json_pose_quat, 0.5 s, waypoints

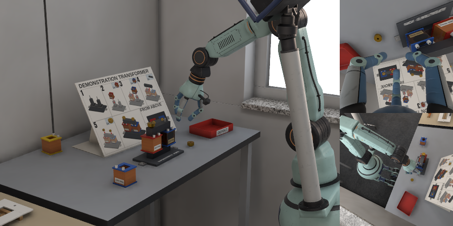R 460 -35 137, 37 2 -93, 75 59 30, 48, tips 0 -32 146, 28 16 146, -28 16 146. Base. Camera -474 1721 717, 47 -84 -28, -87 -49 -1
{"arm": {"position": [0.460, -0.035, 0.137], "rotation": [0.162, 0.445, 0.876, 0.092], "gripper": 0.048, "thumb": [0.000, -0.032, 0.146], "index": [0.028, 0.016, 0.146], "middle": [-0.028, 0.016, 0.146]}, "base": [0.000, 0.000, 0.000]}

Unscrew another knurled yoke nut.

{"arm": {"position": [0.479, 0.037, 0.196], "rotation": [0.130, 0.671, 0.717, 0.133], "gripper": 0.049, "thumb": [0.000, -0.033, 0.146]}}
